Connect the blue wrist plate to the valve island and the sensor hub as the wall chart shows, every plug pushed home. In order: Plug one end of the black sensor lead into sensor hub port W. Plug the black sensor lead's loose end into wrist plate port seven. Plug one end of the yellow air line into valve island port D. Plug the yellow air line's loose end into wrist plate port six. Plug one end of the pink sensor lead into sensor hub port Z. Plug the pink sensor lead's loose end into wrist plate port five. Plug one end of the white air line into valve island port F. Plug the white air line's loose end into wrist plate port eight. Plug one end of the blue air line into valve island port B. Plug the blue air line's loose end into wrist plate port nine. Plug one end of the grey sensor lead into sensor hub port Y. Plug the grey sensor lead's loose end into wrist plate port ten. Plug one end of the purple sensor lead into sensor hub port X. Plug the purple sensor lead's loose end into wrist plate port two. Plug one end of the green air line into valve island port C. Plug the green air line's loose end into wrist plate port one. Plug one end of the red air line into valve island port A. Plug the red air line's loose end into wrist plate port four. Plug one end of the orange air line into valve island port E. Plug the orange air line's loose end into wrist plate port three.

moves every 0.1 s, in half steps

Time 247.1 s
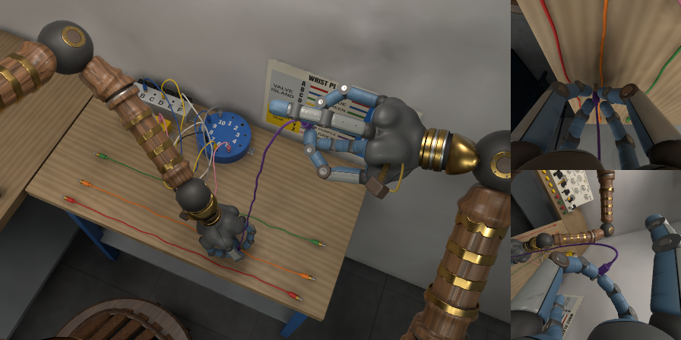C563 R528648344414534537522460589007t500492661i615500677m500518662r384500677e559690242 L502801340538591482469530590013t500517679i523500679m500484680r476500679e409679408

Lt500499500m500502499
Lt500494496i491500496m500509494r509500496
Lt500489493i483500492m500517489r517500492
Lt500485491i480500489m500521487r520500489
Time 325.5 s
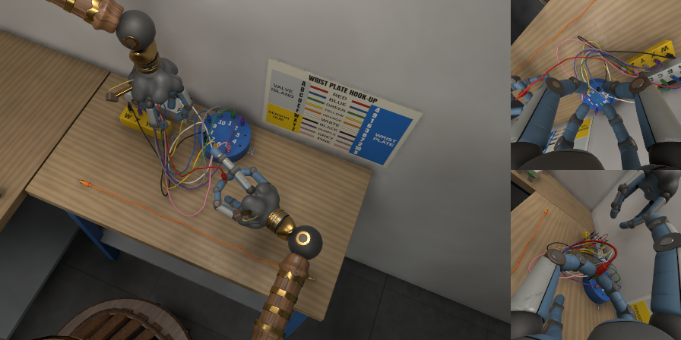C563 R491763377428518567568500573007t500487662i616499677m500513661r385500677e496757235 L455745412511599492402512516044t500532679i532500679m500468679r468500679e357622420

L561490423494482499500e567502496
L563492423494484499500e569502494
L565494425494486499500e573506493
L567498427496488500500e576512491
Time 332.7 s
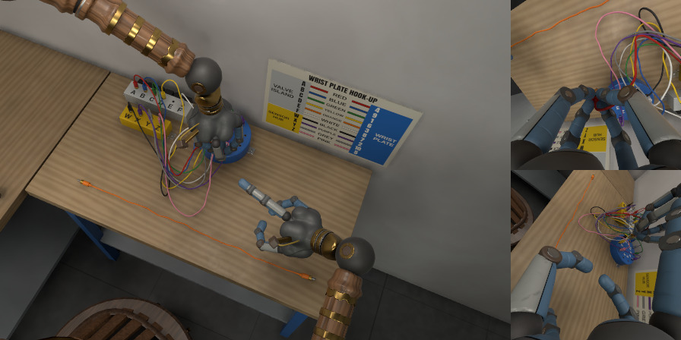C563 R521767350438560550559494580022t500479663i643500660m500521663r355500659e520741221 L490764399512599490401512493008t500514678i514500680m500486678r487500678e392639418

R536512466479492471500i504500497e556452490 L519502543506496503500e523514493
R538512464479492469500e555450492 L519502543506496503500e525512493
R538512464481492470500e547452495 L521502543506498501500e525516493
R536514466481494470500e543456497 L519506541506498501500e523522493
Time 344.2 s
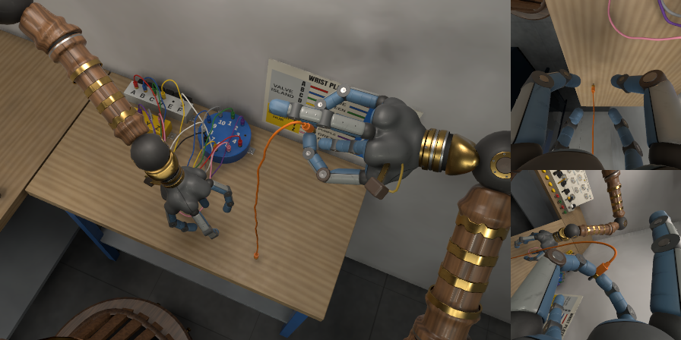C563 R528648344414534537522460589007t500487661i621500675m500514661r385500677e560689241 L483773353541589482469532590080t500550679i550500679m500450679r450500679e382658422

hold
hold
hold
hold
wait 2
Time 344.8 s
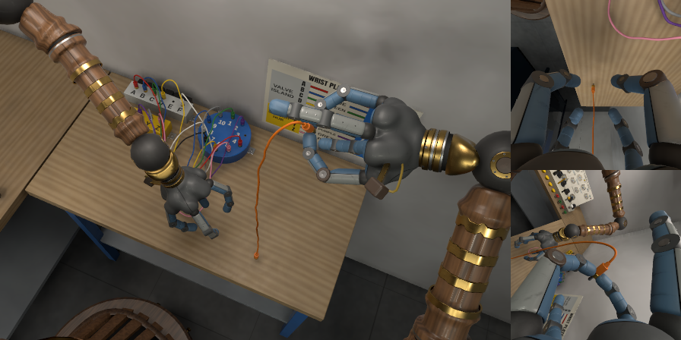C563 R528648344414534537522460589007t500487661i621500675m500514661r385500677e560689241 L483773353541589482469532590080t500550679i550500679m500450679r450500679e382658422

L500502498
L513518489t500494500i495500500m500506500r506500500
L531536479t500488500i489500500m500511500r512500500
L546552469t500488500i489500500m500512500r512500500
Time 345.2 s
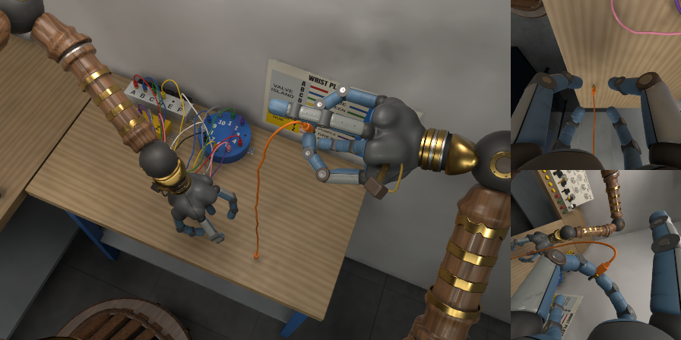C563 R528648344414534537522460589007t500487661i621500675m500514661r385500677e560689241 L488779350541589482470532590064t500541679i543500679m500458679r458500679e387663420

L557562464502500500500t500488500i488500500m500512500r512500500
L563566463t500495500i495500500m500505500r505500500
L565562463t500496500i495500500m500505500r505500500e573556458
L571550462t500498499i498500499m500503499r503500499e580540453
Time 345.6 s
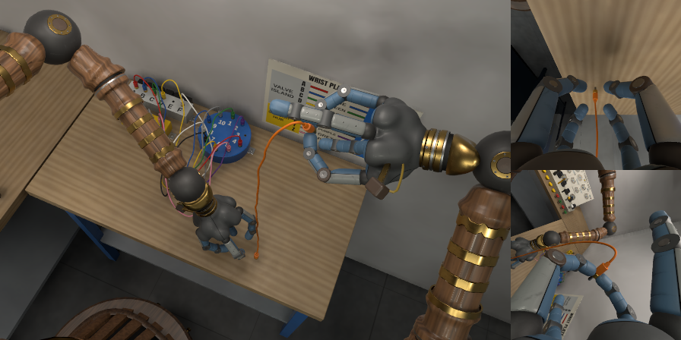C563 R528648344414534537522460589007t500487661i621500675m500514661r385500677e560689241 L501792343541590482470532590048t500533679i535500679m500465679r466500679e402676412

L575536463t500494498i492500497m500509497r509500497e576534451
L558526471t500496500i496500500m500504500r504500500
L534520482t500497501i492500501m500503501r503500501
L513516493t500498501i499500501m500502501r502500501
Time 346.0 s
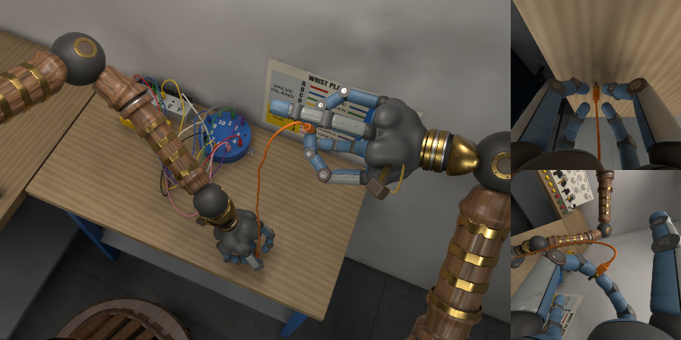C563 R528648343414534537522460589007t500487661i621500675m500514661r385500677e560689241 L515800336541590482469531590037t500528679i528500679m500471679r471500679e415682404

L502510498t500496500i496500500m500504500r504500500
R494498499 L498506500t500498500i499500500m500502500r502500500
L496500500500500500500t500495498i491500497m500507497r508500497
Lt500499500i499500500m500501500r502500500
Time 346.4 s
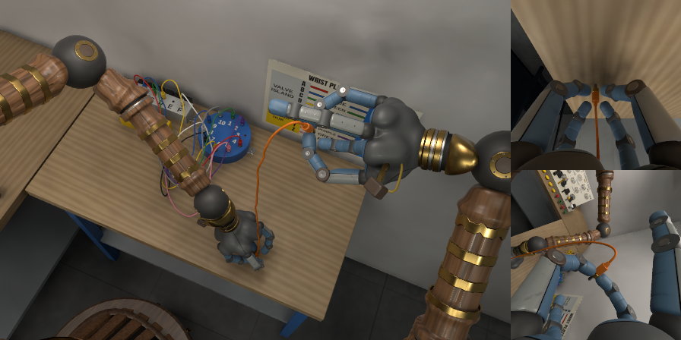C563 R528648344414534537522460589007t500487661i621500675m500514661r385500677e560689241 L515801336541590482469532590027t500523678i523500677m500477677r477500677e415684403

L498498498t500499499i499500499m500502499r502500499
Lt500495498i494500497m500507497r507500497
Lt500497501i498500501m500502501r503500501
Lr501500502
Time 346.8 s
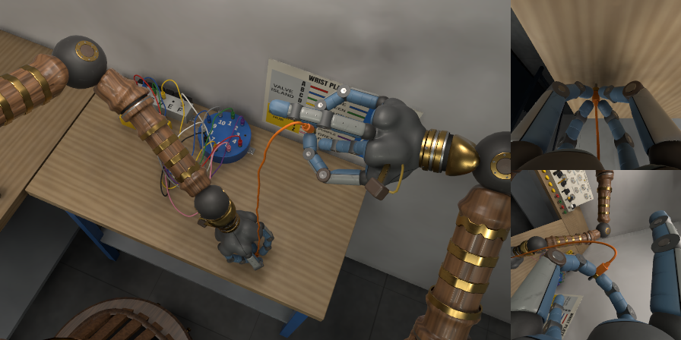C563 R528648343414534537523460589007t500487661i621500675m500514661r385500677e560689241 L515801336541590483469531590021t500520678i521500677m500480677r481500678e415684403

Lt500498502i500500503m500500503r500500503
Lt500496500i497500501m500503501r504500501
Lt500495500i495500500m500505500r505500500
Lt500495500i494500500m500506500r506500500
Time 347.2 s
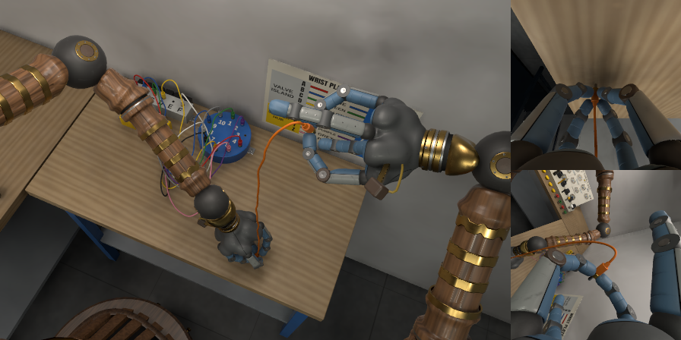C563 R528648343414534537522460589007t500487661i621500675m500514661r385500677e560689241 L515801336541590483469531590016t500517679i519500679m500481679r483500679e415684403

Lt500495500i495500500m500506500r506500500
Lt500500499i499500499m500501499r506500499
Lt500494496i491500495m500509494r509500494
Lt500488493i483500490m500517489r516500489
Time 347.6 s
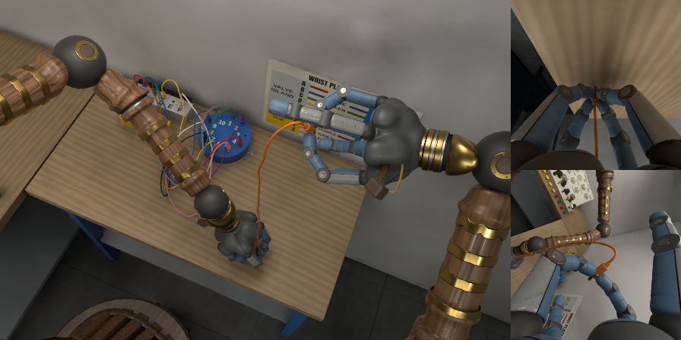C563 R528648343414534537522460589007t500487661i621500675m500514661r385500677e560689241 L515801336541590483469531590011t500515679i517500679m500484679r487500680e415684403

Li483500490m500516491
Lt500490495
L496498500m500514493
Li484501491
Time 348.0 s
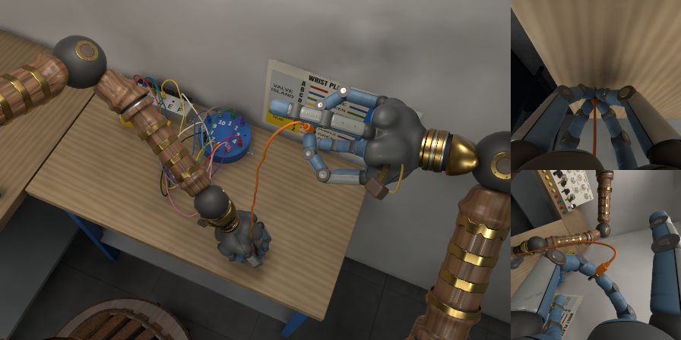C563 R528648343414534537522460589007t500487661i621500675m500514661r385500677e560689241 L515801336541590483469531590008t500513678i516500679m500485678r488500678e415684403

Lm500514492
hold
hold
hold
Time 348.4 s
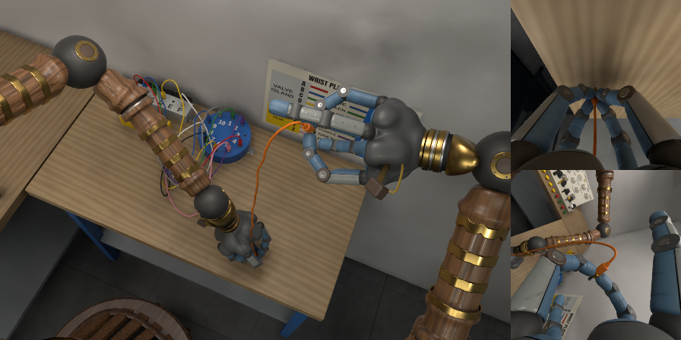C563 R528648343414534537522460589007t500487661i621500675m500514661r385500677e560689241 L515801336541590483469531590008t500513678i516500679m500485678r488500678e415684403

hold
hold
hold
hold
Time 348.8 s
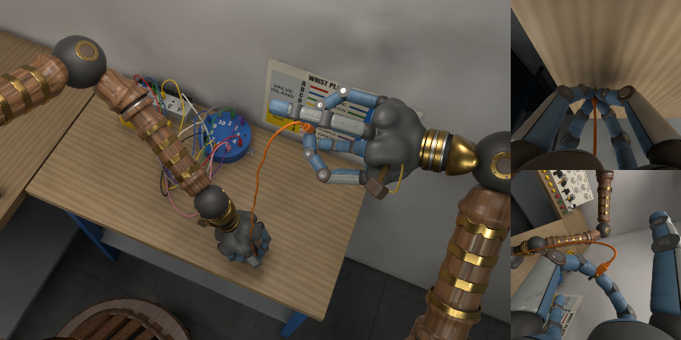C563 R528648343414534537522460589007t500487661i621500675m500514661r385500677e560689241 L515801336541590483469531590008t500513678i516500679m500485678r488500678e415684403

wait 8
Lt501490494m500513493r513501492
hold
hold
hold
hold
hold
hold
Lt501490494i483501490m501513493
hold
hold
hold
hold
hold
Lt501489494i482501489m501514493r514501492
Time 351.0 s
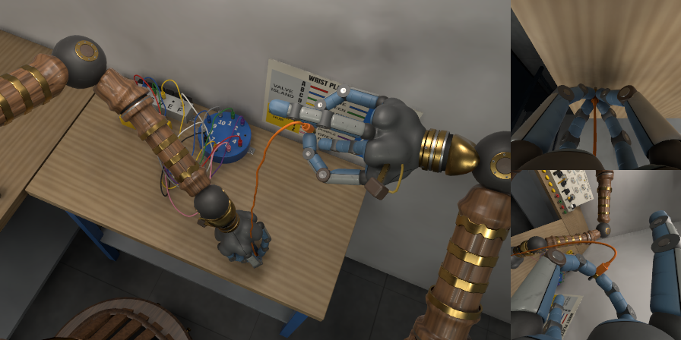C563 R528648343414534537522460589007t500487661i621500675m500514661r385500677e560689241 L515801336541590483469531590008t500513678i515500679m501485678r487500678e415684403

Lt501489493m501514492r515501491
Lt501488493i481502488m501515492
Lt501488493
Lt501488493i480501488m501515491r516501490
Lt501487493m501516491
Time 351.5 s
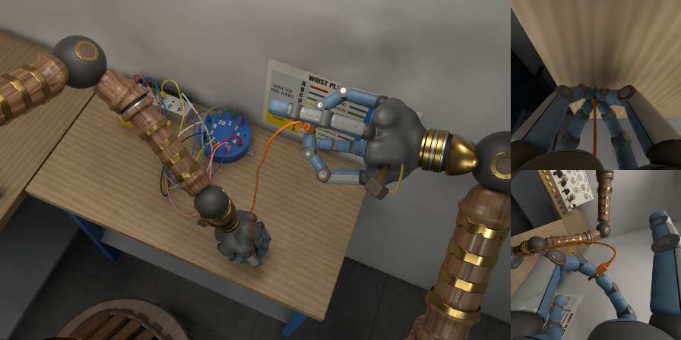C563 R528648343414534537522460589007t500487661i621500675m500514661r385500677e560689241 L515801336541590483469531590008t500513678i515500678m501486678r488500678e415684403

Lt501487493r517501490
Lt501487492i479501487
Lt501487492m501517490r518501489
Lt501486492i478501486
Lt501486492m501518490
Lt501486492
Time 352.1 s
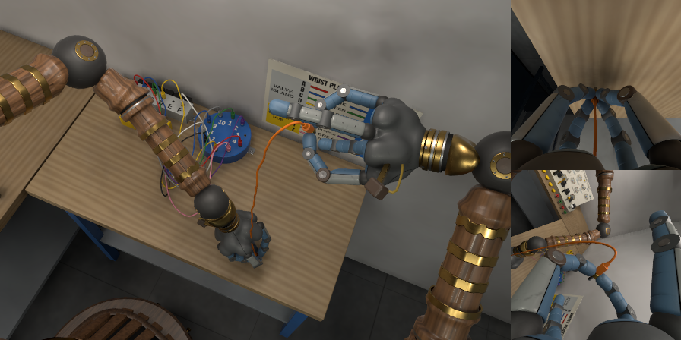C563 R528648343414534537522460589007t500487661i621500675m500514661r385500677e560689241 L515801336541590483469531590008t500513678i515500678m501486678r488500678e415684403

Lt501486491i477502485m501518489r519501488
Lt501485491
hold
Lt501486491
Lt501486491
L496496500t501486491
L488476503t501485491i477501485
L477450509t501485491
